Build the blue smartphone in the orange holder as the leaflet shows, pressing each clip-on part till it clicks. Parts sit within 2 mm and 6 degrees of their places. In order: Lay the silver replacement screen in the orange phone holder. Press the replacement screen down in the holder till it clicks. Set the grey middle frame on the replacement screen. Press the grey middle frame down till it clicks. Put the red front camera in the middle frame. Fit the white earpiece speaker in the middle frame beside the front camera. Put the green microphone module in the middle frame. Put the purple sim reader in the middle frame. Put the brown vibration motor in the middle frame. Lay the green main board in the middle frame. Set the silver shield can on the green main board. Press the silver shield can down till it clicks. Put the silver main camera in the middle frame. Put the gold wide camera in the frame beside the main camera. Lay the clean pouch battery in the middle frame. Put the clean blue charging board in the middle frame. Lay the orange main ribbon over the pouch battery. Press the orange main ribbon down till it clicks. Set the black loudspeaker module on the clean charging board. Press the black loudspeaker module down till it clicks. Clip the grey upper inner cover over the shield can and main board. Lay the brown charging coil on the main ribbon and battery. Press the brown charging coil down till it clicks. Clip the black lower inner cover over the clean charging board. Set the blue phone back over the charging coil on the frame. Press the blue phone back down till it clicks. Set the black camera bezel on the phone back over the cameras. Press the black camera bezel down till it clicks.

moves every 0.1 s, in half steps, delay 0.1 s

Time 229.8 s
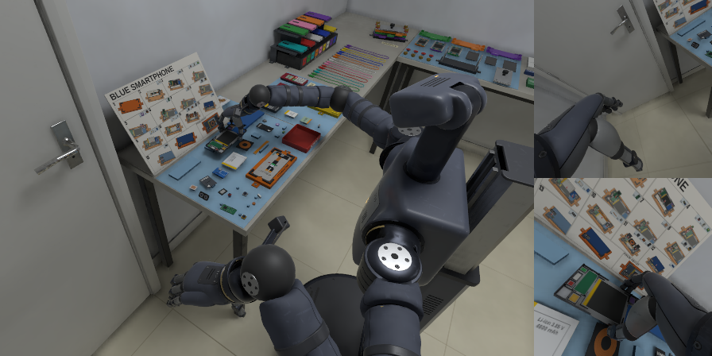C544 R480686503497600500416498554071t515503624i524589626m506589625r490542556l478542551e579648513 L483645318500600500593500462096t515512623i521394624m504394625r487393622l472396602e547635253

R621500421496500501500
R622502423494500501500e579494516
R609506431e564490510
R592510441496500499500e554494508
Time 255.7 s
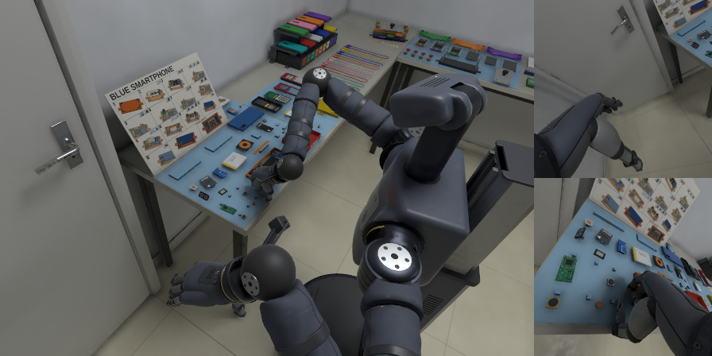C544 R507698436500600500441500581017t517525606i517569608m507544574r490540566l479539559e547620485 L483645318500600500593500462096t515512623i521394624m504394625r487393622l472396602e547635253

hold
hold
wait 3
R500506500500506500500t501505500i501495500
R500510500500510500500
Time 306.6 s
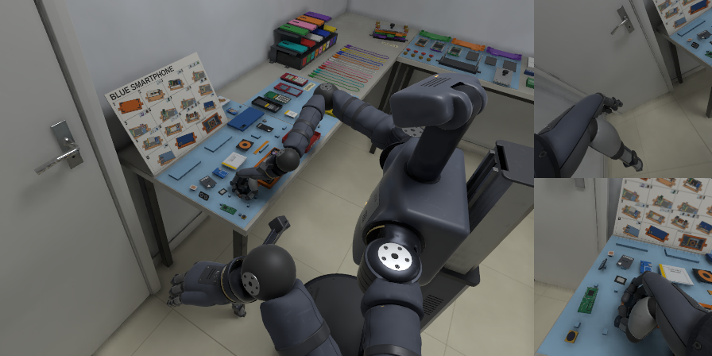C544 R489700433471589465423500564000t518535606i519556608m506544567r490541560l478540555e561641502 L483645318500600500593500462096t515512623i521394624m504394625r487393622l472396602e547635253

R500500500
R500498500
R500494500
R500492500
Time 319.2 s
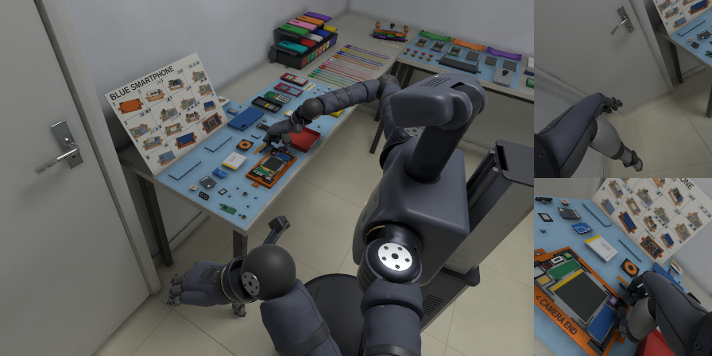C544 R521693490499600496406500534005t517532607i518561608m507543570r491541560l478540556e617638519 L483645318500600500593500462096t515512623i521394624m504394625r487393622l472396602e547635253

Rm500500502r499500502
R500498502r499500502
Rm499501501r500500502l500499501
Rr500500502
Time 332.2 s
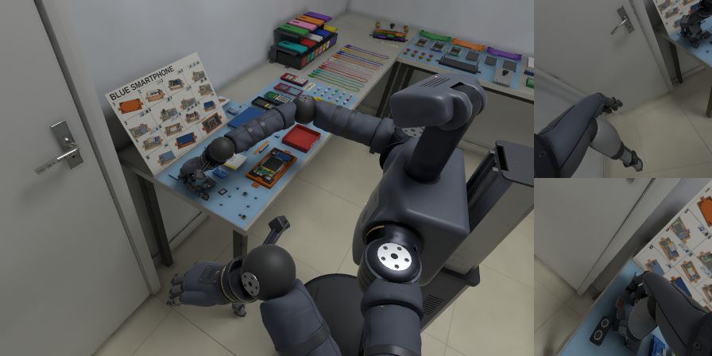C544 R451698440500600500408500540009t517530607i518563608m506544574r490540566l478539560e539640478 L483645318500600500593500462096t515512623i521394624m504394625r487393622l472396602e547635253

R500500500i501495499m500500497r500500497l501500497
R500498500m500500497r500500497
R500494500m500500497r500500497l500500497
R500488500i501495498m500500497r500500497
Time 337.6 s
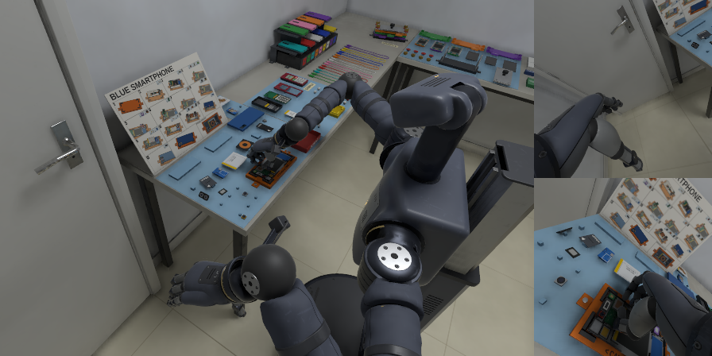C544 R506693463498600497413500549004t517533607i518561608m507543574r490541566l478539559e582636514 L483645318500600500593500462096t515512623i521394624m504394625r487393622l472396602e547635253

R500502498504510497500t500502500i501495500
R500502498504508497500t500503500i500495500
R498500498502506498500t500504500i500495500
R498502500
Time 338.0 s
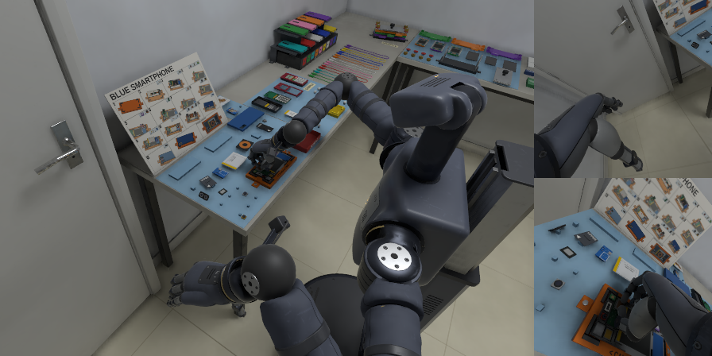C544 R506693463500600500416500555000t517535607i519554608m507543574r490541566l478539559e578635512 L483645318500600500593500462096t515512623i521394624m504394625r487393622l472396602e547635253

Rt500503499
R502506500t500504499
R502510500t500504500
R500510500t500504500i500499499
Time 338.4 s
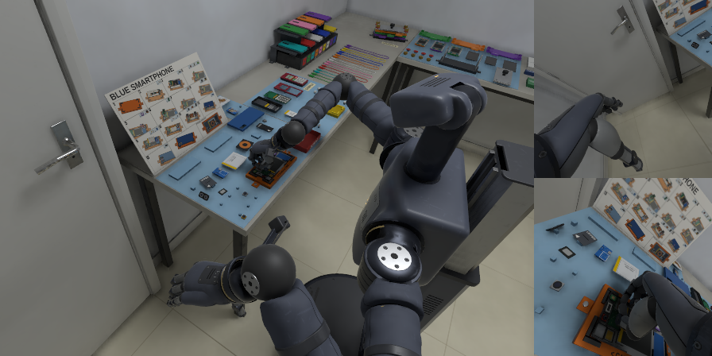C544 R506694463500600500417500556000t517539606i519552608m507543574r490541566l478539559e577636512 L483645318500600500593500462096t515512623i521394624m504394625r487393622l472396602e547635253

R500512500t501505497i501494497r500500499
R500516500t503518487i504482487m500500497r500500497l501500498
R500518500t506527477i507474476
R502520500t506530473i507473473m500500497r500500497l501500497
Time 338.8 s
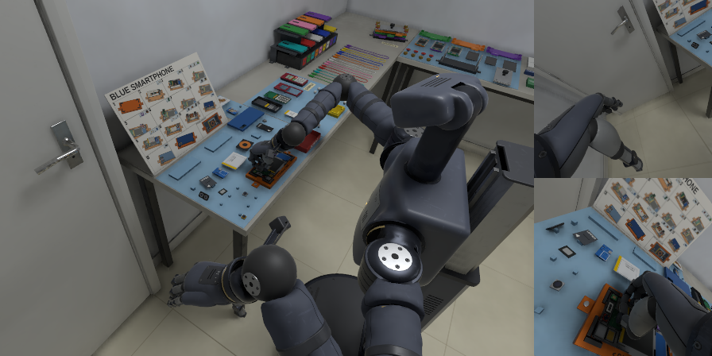C544 R505695463499600500417499556000t517541606i519551607m507543573r490541565l479539559e577636512 L483645318500600500593500462096t515512623i521394624m504394625r487393622l472396602e547635253

R502522500m500500497r500500497
R502522500m500500497r500500497l500500498
R502522500m500500497r500500497l500500498
Rt506528474m500500497r500500497l500500498
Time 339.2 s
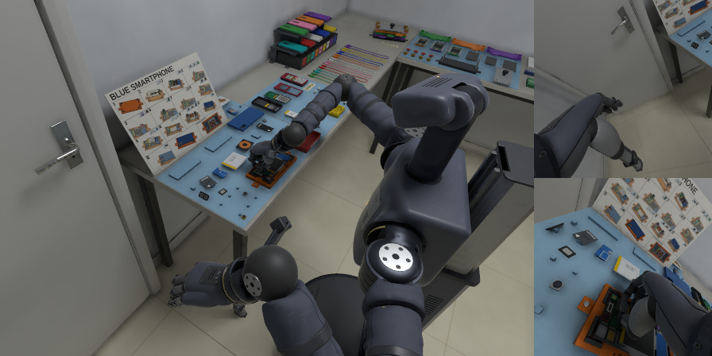C544 R505695463498600500417499556000t517542605i520551606m507543569r490540561l479540556e577637512 L483645318500600500593500462096t515512623i521394624m504394625r487393622l472396602e547635253

Rm500500497l500501498
R502514500m500500497r500501497l500501498e495496497
R502504500m500500497l500501498
R500496500m500501498l500501498
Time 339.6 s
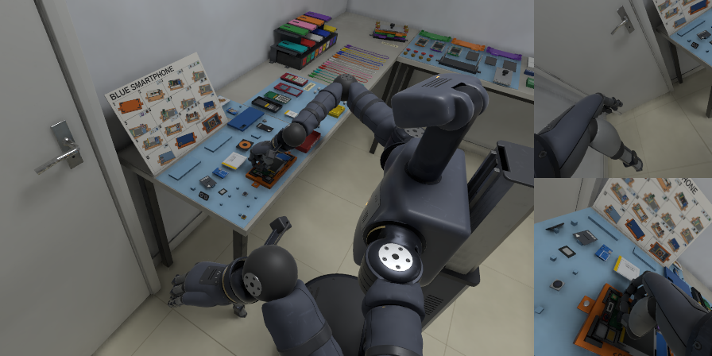C544 R505695463499600500417499556000t517542605i520552606m507543565r490541558l479540553e577636512 L483645318500600500593500462096t515512623i521394624m504394625r487393622l472396602e547635253

R500488500r499501499
R502482500t506528473m500501499l500501499
R502484500r499501499
R500490500r500501499
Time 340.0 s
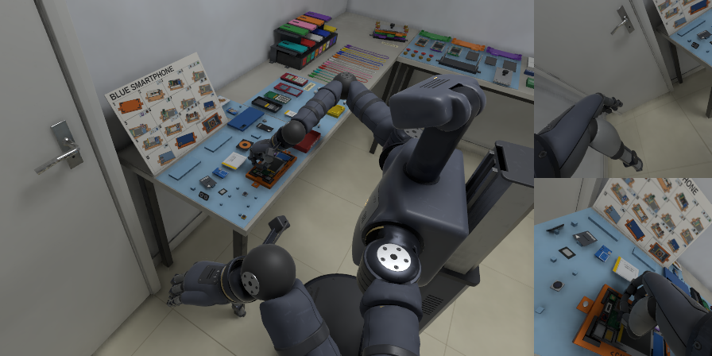C544 R506693463500600500417500556000t517543606i519552607m507544563r490542557l478542551e577635512 L483645318500600500593500462096t515512623i521394624m504394625r487393622l472396602e547636253

R498494500t506527473i507472473r500501499
Rt506527474i507472474r500501500
Rt506525475i507473475m500501499r500501499l500500499
Rt505522480i506477480m500501497r500501498l500501498
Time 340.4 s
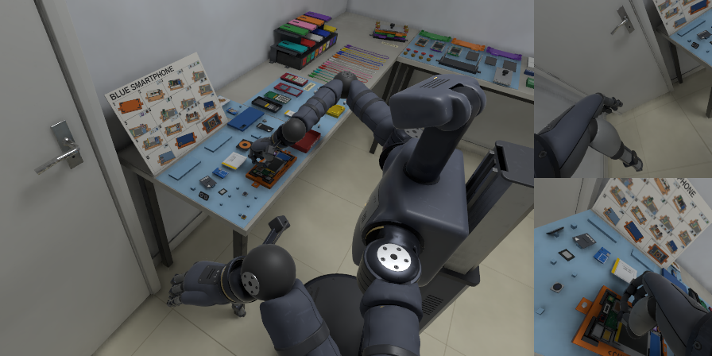C544 R505691463500600500417500556000t517543606i519552607m507545563r490543556l478542551e577634512 L483645318500600500593500462096t515512623i521394624m504394625r487393622l472396602e547636253

Rt504518484i505480484
Rt503515486i504484487m500501497r500501498l500501498
Rt503511489i504487490m500501498r500501498
R500500500500498500500t502509491i503490492
R497500494500490500500t501502496i502498497m500499503r500499501l500499501
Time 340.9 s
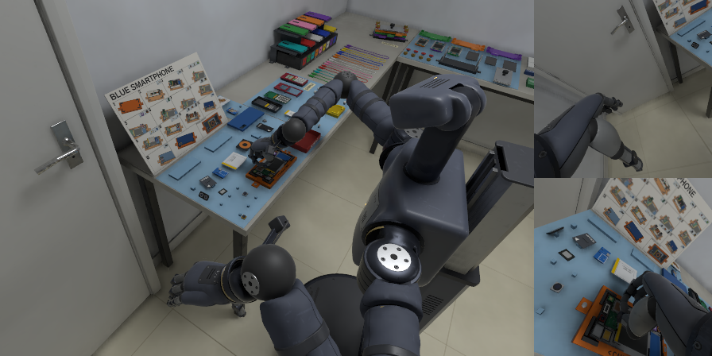C544 R505691463500600500417500556000t517542605i519551606m507546559r490544553l478543548e577634512 L483645318500600500593500462096t515512623i521394624m504394625r487393622l472396602e547636253

R494498489500480500500t500490501i499513501m500497510r500497508l502497507
R491498479500464500500t499482501i498521503m499497513r500497511l502496511
R487500470500446500500t499483502m499499507r500498508e515498508
R481500458500428500500i498509501m500500506e511496504
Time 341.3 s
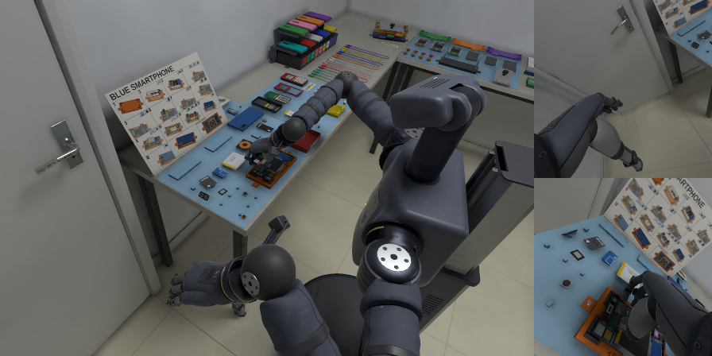C544 R504691460500600500409500542005t517533605i519562607m507543568r490541560l479540554e578634512 L483645318500600500593500462096t515512623i521394624m504394625r487393622l472396602e547636253

R479500453498416500500t500497501r500500502e506496501
R476502449498410500500t500500501i499499500r500500502l500500501
R474500447498408502500t500501501
R476498447498410502500r500500501
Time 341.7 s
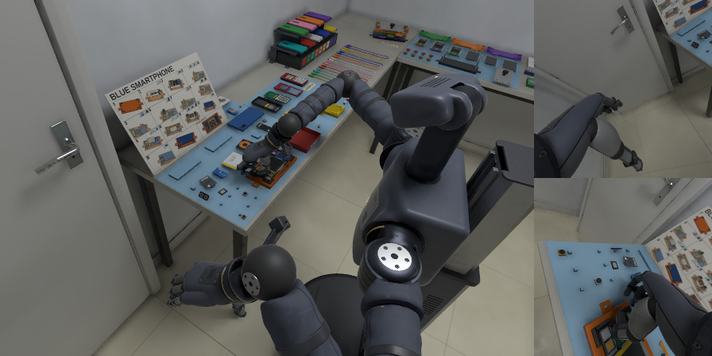C544 R500691450501600500401501483019t517523606i517571608m507543574r490540565l479539559e579634513 L483645318500600500593500462096t515512623i521394624m504394625r487393622l472396602e547635253

R476500451498416500500t500501500i500499500
R479506457498426500500t500501500
R482512464498436502500
R488520474500454502500t500501500i500499500
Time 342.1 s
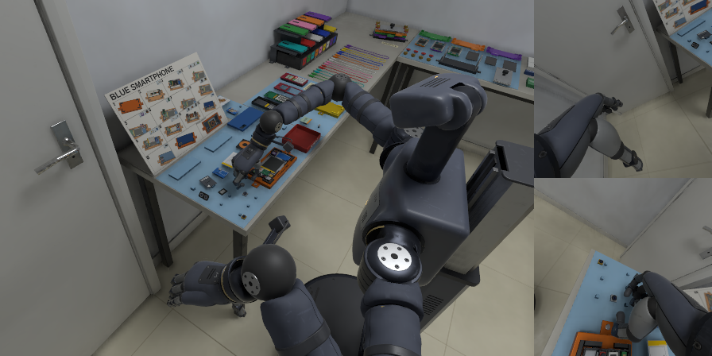C544 R495692440501600500430500429017t517524606i517569608m507543574r490540565l479539560e571636509 L483645318500600500593500462096t515512623i521394624m504394625r487393622l472396602e547635253

R494526485500472500500t500501500e476516486
R499524492500486500500
R500518498
R500510500
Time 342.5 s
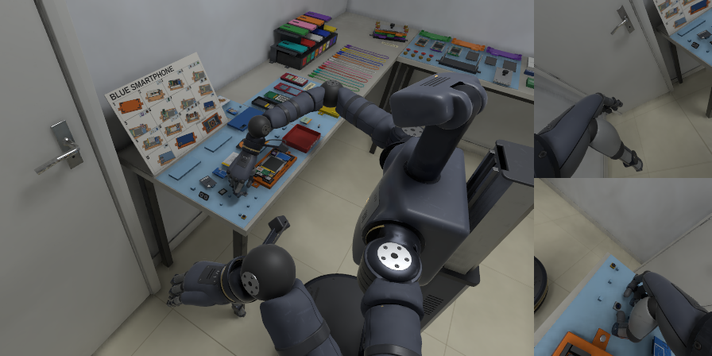C544 R493696436501600500449500414016t517525607i517569608m507543574r490540565l479539560e565640506 L483645318500600500593500462096t515512623i521394624m504394625r487393622l472396602e548635252

R500504502
R502504500
R500502500
hold
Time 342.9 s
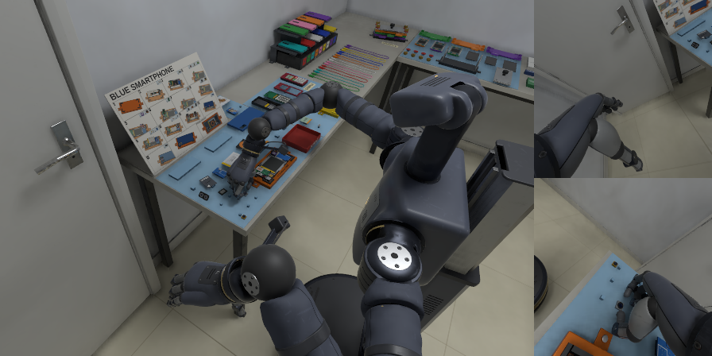C544 R493698436500600500450500414016t517525607i517569608m507543574r490540565l479539560e565641506 L483645318500600500593500462096t515512623i521394624m504394625r487393622l472396602e548635252

hold
hold
R502506500t501504500i501495500
R502510500
R500508502i501495500
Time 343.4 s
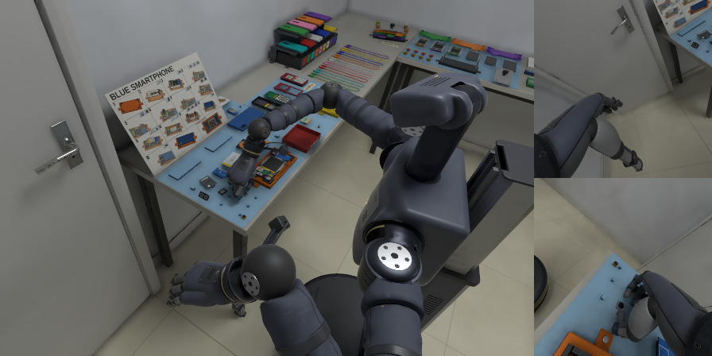C544 R493699436500600500450500414013t517527607i518566608m507543574r490540565l479539560e565641506 L483645318500600500593500462096t515512623i521394624m504394625r487393622l472396602e548635252

Rt500503500i500495500
Ri500495500
Rt500502500i501495500
Rt500503500i501495500
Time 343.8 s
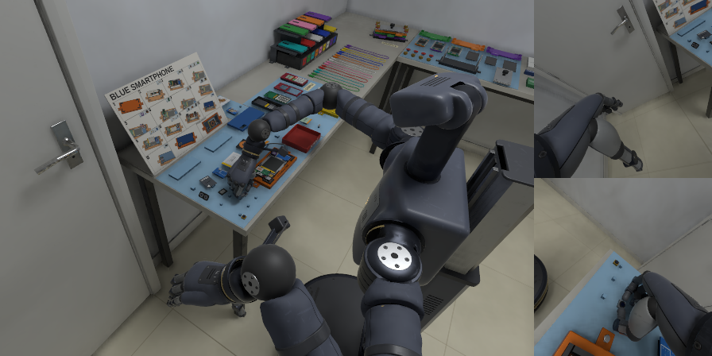C544 R493700436500600500449500414006t518531607i518560608m507543574r490540565l479539560e565642506 L483645318500600500593500462096t515512623i521394624m504394625r487393622l472396602e548635252

Rt500503500i501495500
Rt500501500i500499500
Rt500502498i500497498l500500499
Rt500503498i500496497m500500497r500500497l500500497
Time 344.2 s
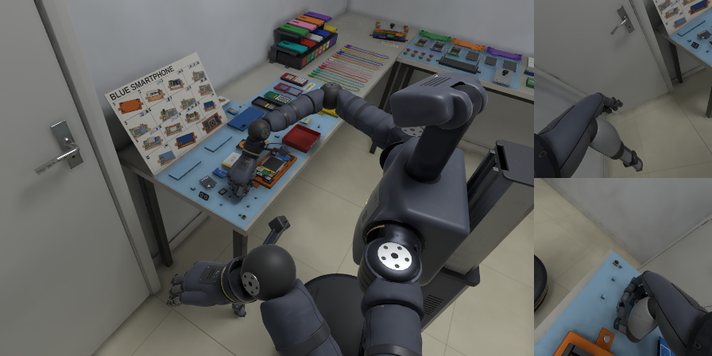C544 R493699436500600500449500414003t518532607i519557609m507543574r490540565l479539560e565642506 L483645318500600500593500462096t515512623i521394624m504394625r487393622l472396602e548635252

Rt501504498i501494497
R500498500t500504498i501494497m500500497r500500497l501500497
R500494500m500500497r500500497l501501498
R500484500m500500497l501501498
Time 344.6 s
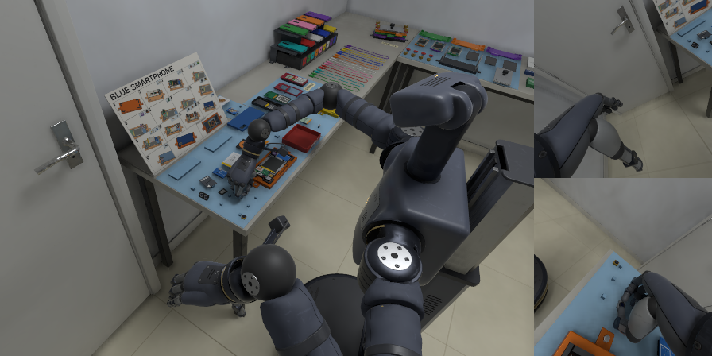C544 R493699436500600500449500414003t518532607i518558609m507543571r490540562l479539556e565642506 L483645318500600500593500462096t515512623i521394624m504394625r487393622l472396602e548635252

R502476502
R511466508m500500497r499501498l500500498
R523460519500502500500
R542470534498504498500
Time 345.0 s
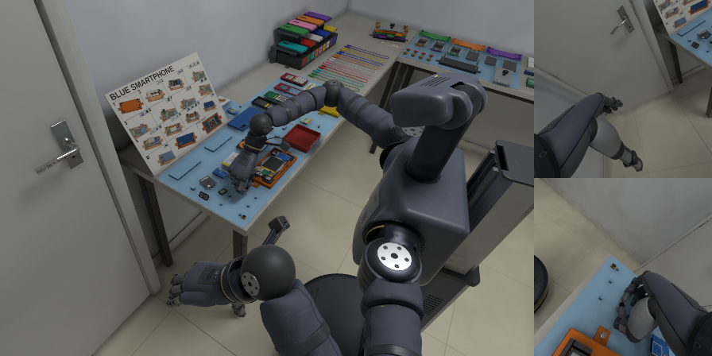C544 R495693437500600500449500414003t518532607i518558609m507543567r490541560l479540554e567640507 L483645318500600500593500462096t515512623i521394624m504394625r487393622l472396602e548635252

R558484546497506496500m500501499r500501499l500501499e566490532
R564496551497506496500e572494532
R562502549497506496500
R548508539
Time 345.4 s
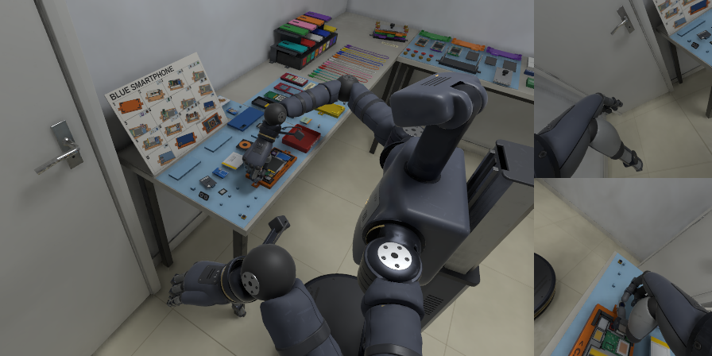C544 R507690447502600498446500416004t518532607i518558609m507544565r490541558l479541553e580638513 L483645319500600500593500462096t515512623i521394624m504394625r487393622l472396602e548635252

R530510526499502496500
R514508512
hold
R500502500
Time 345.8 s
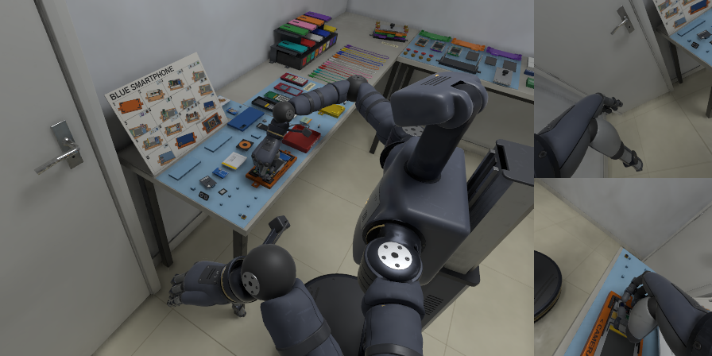C544 R513692452504600498444500417004t518532607i518558609m507544565r490541558l479541553e589639516 L483645318500600500593500462096t515512623i521394624m504394625r487393622l472396602e548634252

hold
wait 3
R500502498
R500502498500498500500
R500506500
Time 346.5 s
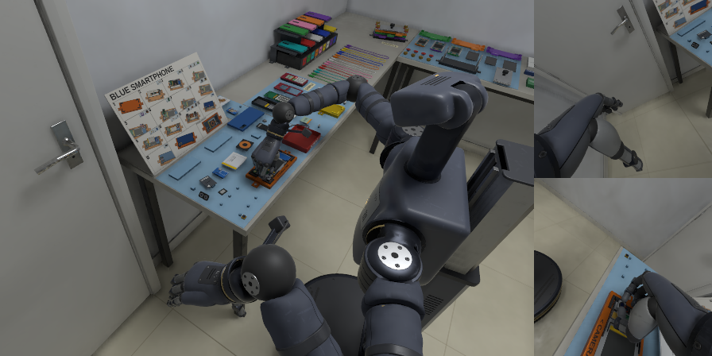C544 R513692452504600498444500417004t518532607i518558609m507544565r490541558l479541553e589639516 L483645318500600500593500462096t515512623i521394624m504394625r487393622l472396602e548634252

R500508500
R500508500
R500506500
R500504500
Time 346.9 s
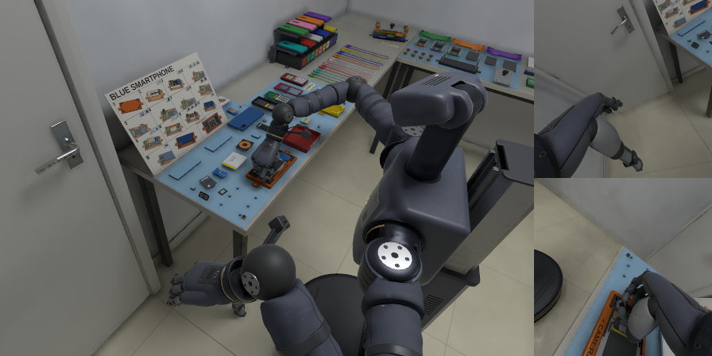C544 R513694452504600498445500416004t518532607i518558609m507544565r490541558l479541553e589640516 L483645318500600500593500462096t515512623i521394624m504394625r487393622l472396602e548634252

R500504500
hold
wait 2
Rt500502499i501497499
Rt500499500i500499500
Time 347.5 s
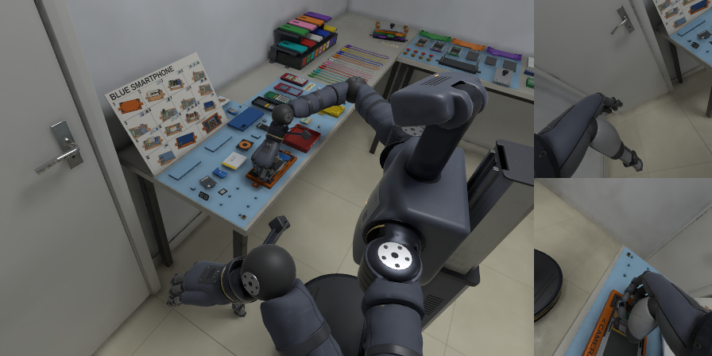C544 R513695452504600498445500416004t518532607i518558609m507544565r490541558l479541553e589640516 L483645318500600500593500462096t515512623i521394624m504394625r487393622l472396602e548634252

R500496500t500498500i500502500
R500494500t500497500i499503500
R500492500i499506500m500500501r500500501l500500501
R500492500t500500499i500504499m500499505r500500502l500498503
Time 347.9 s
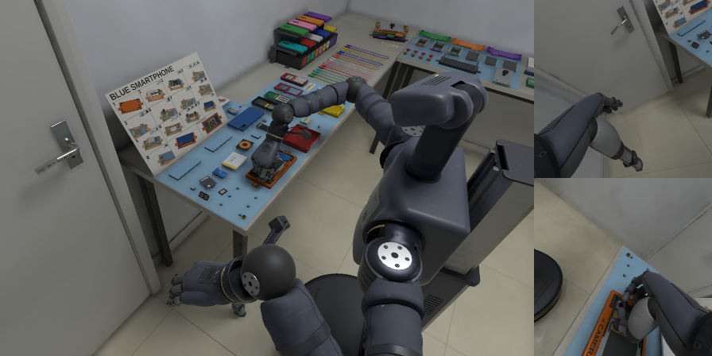C544 R513694452504600498445500416006t518530607i518559609m507544565r490541558l479541553e589640516 L483645318500600500593500462096t515512623i521394624m504394625r487393622l472396602e548634252

R500490500m500500506l501498503
R500488500t500502499m499500506r500500502l501499503
R500490500m499500504r500500502l501499502
R500494500r500500502l500500502
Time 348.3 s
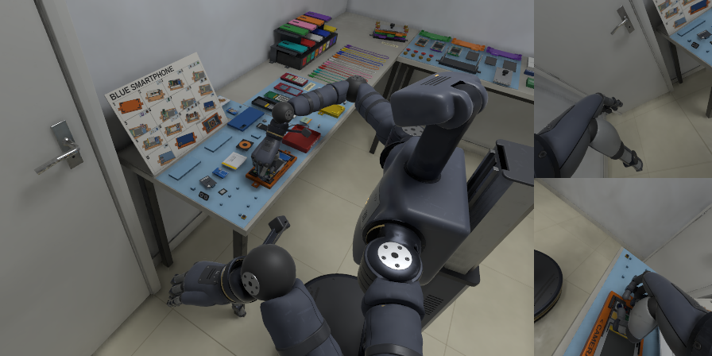C544 R513692452504600498445500416008t518530607i518563608m507544571r490541561l479539556e589639516 L483645318500600500593500462096t515512623i521394624m504394625r487393622l472396602e548634252

Rr500500502l500500502
Rm500500501r500500502
Rr500500502l500500502
Rr500500502
R500500498t499495500i499504500
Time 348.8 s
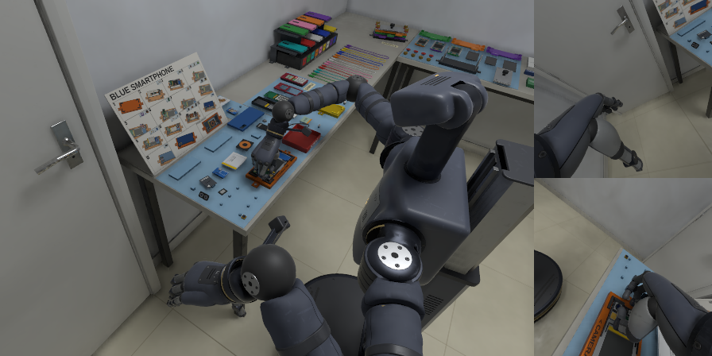C544 R513691452504600498445500416007t518531606i518563608m506543574r490541564l479539559e589639516 L483645318500600500593500462096t515512623i521394624m504394625r487393622l472396602e548634252

R494498487r500499501
R485498468
R471498442500502502500e444488480
R459500417503504504500e425482471
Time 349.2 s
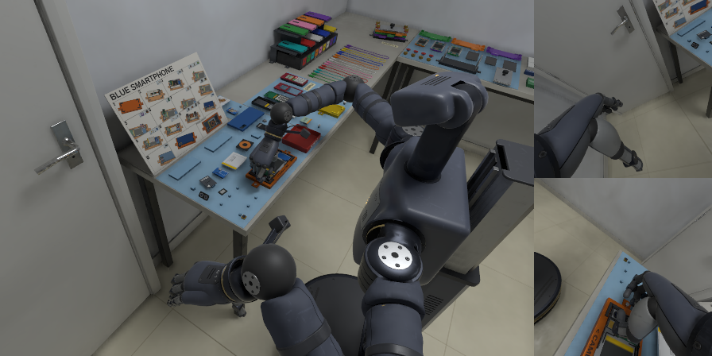C544 R510691447504600498445500417013t517527606i517567608m506543574r490540566l478539560e586639515 L483645319500600500593500462096t515512623i521394624m504394625r487393622l472396602e548634252

R450500396e407486460
R446500387503504504500e399488447 Le500500500
R449506392e403490438
R457514407501502504500e422498443
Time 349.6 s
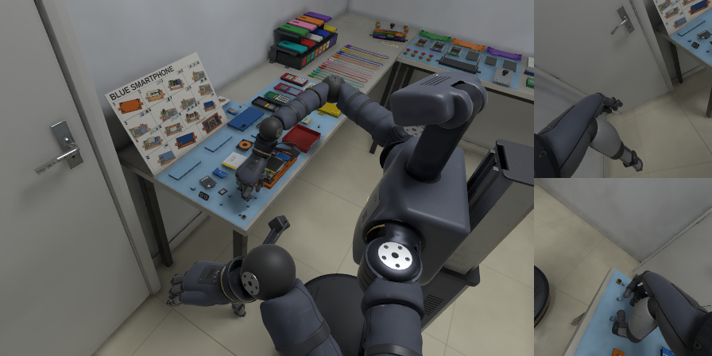C544 R500691424502600500443501418014t517527606i517567608m506543574r490540566l478539560e566636506 L483645318500600500593500462096t515512623i521394624m504394625r487393622l472396602e548635252

R467520432e442504452
R480528459500502502500
R491524481
R497516496
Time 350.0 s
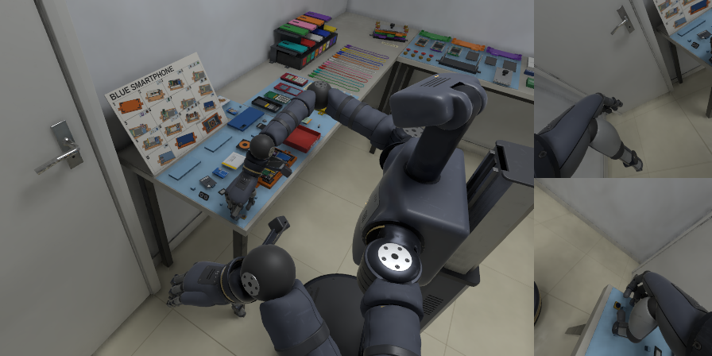C544 R493696411501600500442501419014t517527606i517567608m506543574r490540566l478539560e553636496 L483645318500600500593500462096t515512623i521394624m504394625r487393622l472396602e547635253

R500510502
R502506502
hold
R500502500
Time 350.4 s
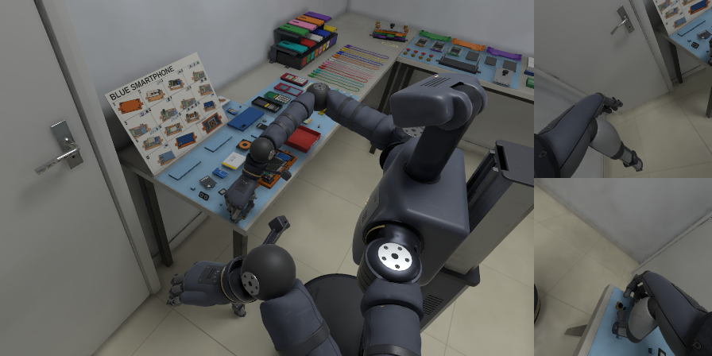C544 R493698411500600500442500419014t517527606i517567608m506543574r490540566l478539560e552638495 L483645318500600500593500462096t515512623i521394624m504394625r487393622l472396602e547635253

hold
hold
hold
R502504500t501505500i501495500
R500510500500498500500
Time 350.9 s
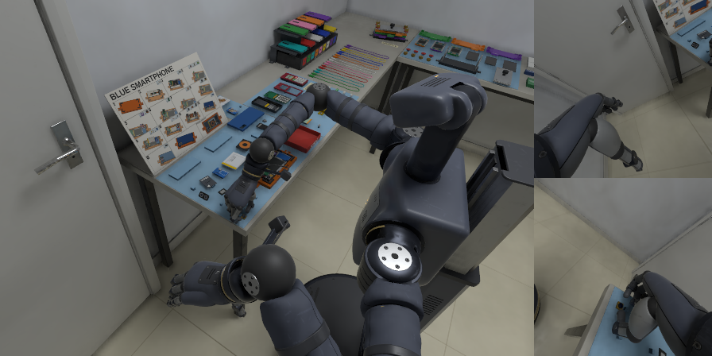C544 R493698411500600500442500419014t517527606i517567608m506543574r490540566l478539560e552638495 L483645318500600500593500462096t515512623i521394624m504394625r487393622l472396602e547635253

R500508500i500495500
Rt500502500i500495500
Ri501495500
Rt500502500i501494500
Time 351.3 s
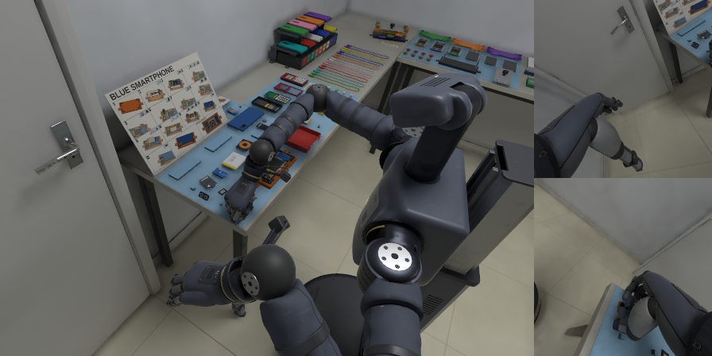C544 R493700411500600500443500418005t518532606i518561608m506543574r490540566l478539560e552639495 L483645318500600500593500462096t515512623i521394624m504394625r487393622l472396602e547635253

Rt500503500i501494500
Rt500504500i500495500
Rt500500499i500498498
Rt500503498i500496497m500500498r500500498l501501498
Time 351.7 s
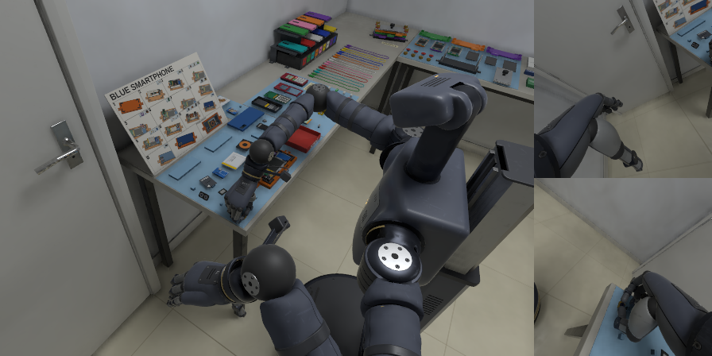C544 R493699411500600500443500418002t517533607i519556609m506543574r490540566l478539560e552639495 L483645318500600500593500462096t515512623i521394624m504394625r487393622l472396602e547635253

Ri501496497m500500497r500500497
Rt501504498m500500497r500500497l501500497
R500498500m500500497r500500497l500500498
R500494500t500504498m500500497r500500497l500500498
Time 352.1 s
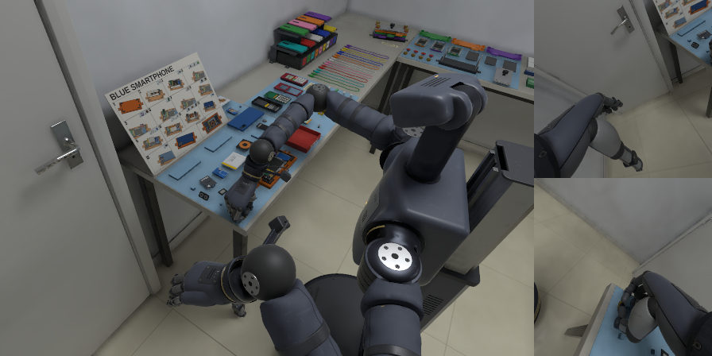C544 R493699411500600500442500418002t518533607i519556609m506543571r490540563l479539557e552639495 L483645318500600500593500462096t515512623i521394624m504394625r487393622l472396602e547635253

R500486500m500500497r500500497l500500498
R502476502
R505466507500506500500m500500497r500501498l500501498
R509460517498518500500
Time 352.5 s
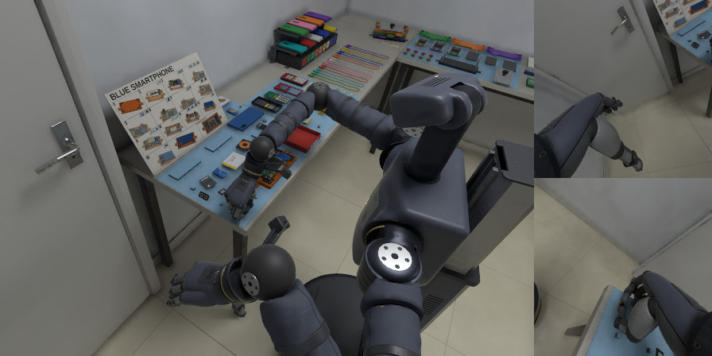C544 R494696411500600500442500419002t518533607i519556609m506543568r490540560l479539555e552637495 L483645318500600500593500462096t515512623i521394624m504394625r487393622l472396602e547635253

R518468536498534500500
R526484553500550500500
R535494568498566500500
R540498579498580498500
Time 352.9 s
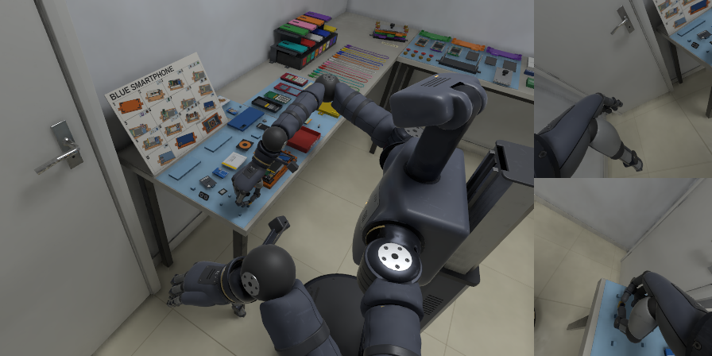C544 R498690420500600499420499439002t518533607i519556609m506543566r490541559l479541554e559632501 L483645318500600500593500462096t515512623i521394624m504394625r487393622l472396602e547635253

R544500588498588498500e560494537
R546500592498592498500e555498532
R546500588498590498500e544500524
R543502582498586498500
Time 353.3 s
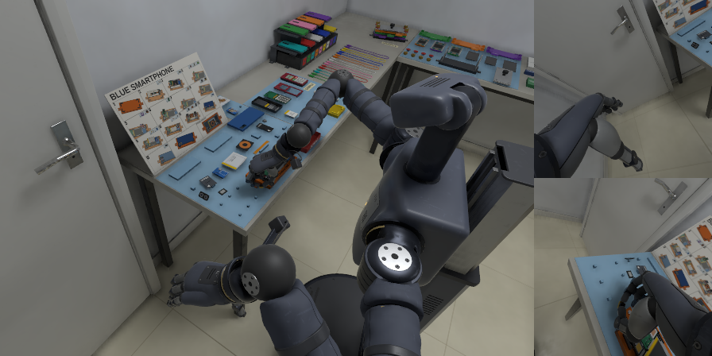C544 R507690439499600497400499501002t518533607i519556609m506543566r490541559l479541554e573632510 L483645318500600500593500462096t515512623i521394624m504394625r487393622l472396602e547636253

R536504573500574498500
R529508560500560498500
R520514541500542498500
R514516524500526498500
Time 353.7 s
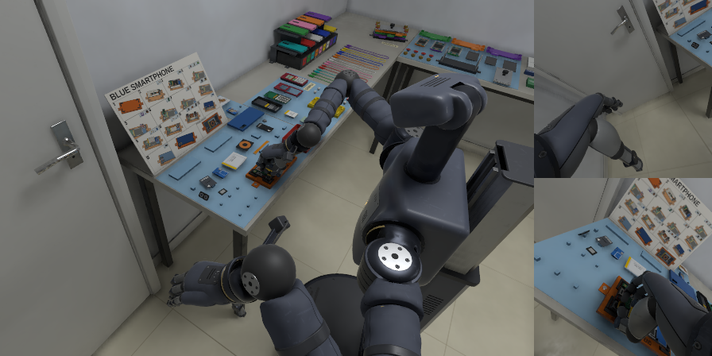C544 R514691454497600496413499550002t518533607i519556609m506543566r490541559l479541554e579633513 L483645318500600500593500462096t515512623i521394624m504394625r487393622l472396602e547635253

R506512511
R502508502
R500506500502500500500
hold
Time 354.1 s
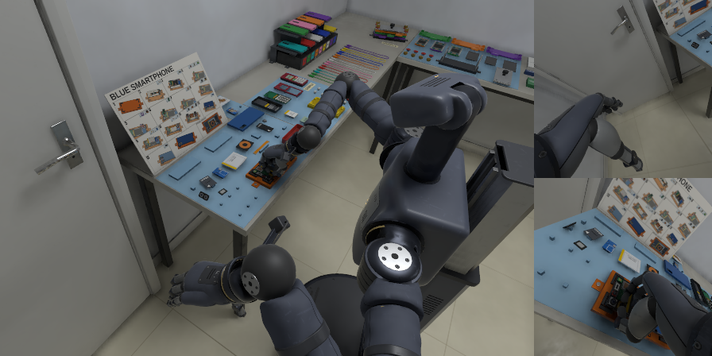C544 R516693456497600496417500556002t518533607i519556609m506543566r490541559l479541554e580635513 L483645318500600500593500462096t515512623i521394624m504394625r487393622l472396602e547635253

hold
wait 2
R500500498499504496500
R500500498499508494500
R498502500499506496500
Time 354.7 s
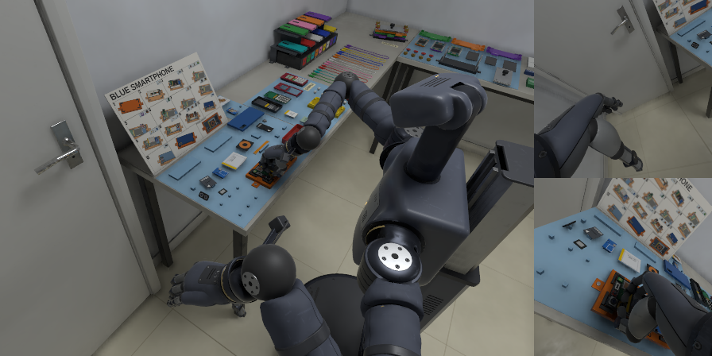C544 R516694456498600497418501558002t518533607i519556609m506543566r490541559l479541554e578635513 L483645319500600500593500462096t515512623i521394624m504394625r487393622l472396602e547635253

R500504500
hold
R500502500
R500502500
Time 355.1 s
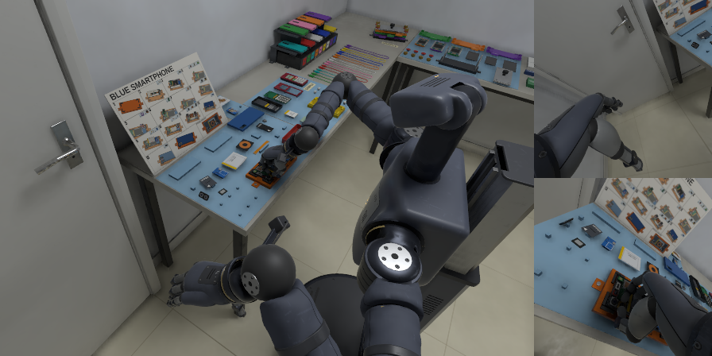C544 R516694456500600496420502560002t518533607i519556609m506543566r490541559l479541554e577635512 L483645319500600500593500462096t515512623i521394624m504394625r487393622l472396602e547635253

R500502500
Re500492500
hold
hold
